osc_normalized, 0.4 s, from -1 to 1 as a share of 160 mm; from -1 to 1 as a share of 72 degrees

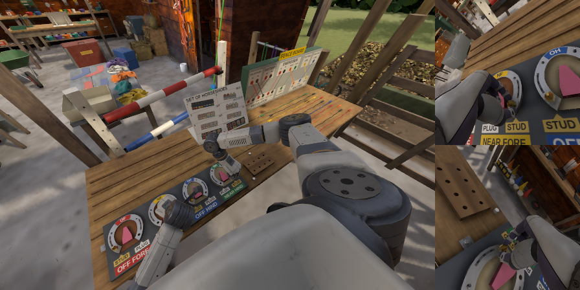R 397 -322 912, 0 0 -100, -90 -44 0, 5, tips 15 33 125, 16 61 126, 6 44 74, -10 40 66, -22 39 59. L 395 -6 912, 0 -2 -100, -94 -33 0, 6, tips 15 -31 124, 16 -61 126, 6 -43 74, -10 -40 66, -22 -39 59. Base. Camera 115 -43 1573, 55 -37 -75, -55 -83 0

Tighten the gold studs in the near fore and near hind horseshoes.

[-0.001, 0.001, 0.003, -0.003, 0.001, 0.030, 1.00, 0.000, 0.044, -0.013, 0.005, -0.047, -0.016, 0.000, 0.000, 0.000, 0.000, -0.005, -0.006, 0.002, -0.002, -0.006, 0.002, 0.001, 0.001, -0.001, 0.000, 0.032, 1.00, 0.006, -0.062, -0.019, 0.010, 0.062, -0.026, 0.003, 0.002, -0.013, 0.000, -0.004, -0.015, 0.002, -0.001, -0.013, 0.000, 0.000, 0.000]
